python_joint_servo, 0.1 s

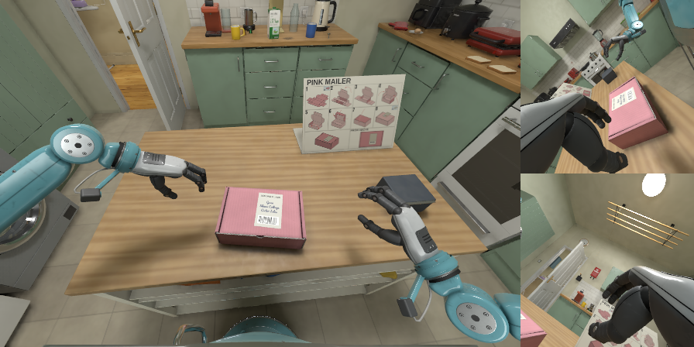R joints 31 85 -87 134 88 60 -33, 374 -243 992, 77 42 -48, 49 10 87, 46, tips 15 16 125, 21 77 125, 4 78 126. L joints 43 56 -35 114 93 -67 -35, 430 188 982, 5 -16 -99, -26 95 -17, 57, tips 15 -11 124, 21 -83 125, 4 -83 125. Torso joints 324. Base. Head 0 49. Camera 140 0 1377, 66 0 -75, 0 -100 0
right.servo_j([0.550, 1.489, -1.525, 2.340, 1.531, 1.049, -0.579])
right.gripper.move(0.046)
right.move_thumb(0.015, 0.016, 0.125)
right.move_index(0.021, 0.077, 0.125)
right.move_middle(0.004, 0.078, 0.126)
left.servo_j([0.742, 0.975, -0.606, 1.997, 1.624, -1.168, -0.618])
left.gripper.move(0.057)
left.move_thumb(0.015, -0.011, 0.124)
left.move_index(0.021, -0.083, 0.125)
left.move_middle(0.004, -0.083, 0.125)
torso.move(0.324)
base.move(0.000, 0.000, 0.000)
head.move(0.000, 0.849)

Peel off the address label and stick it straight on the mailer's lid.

right.servo_j([0.550, 1.505, -1.522, 2.339, 1.525, 1.050, -0.560])
right.gripper.move(0.047)
left.servo_j([0.725, 1.003, -0.587, 1.999, 1.645, -1.160, -0.629])
left.gripper.move(0.059)
left.move_thumb(0.015, -0.009, 0.124)
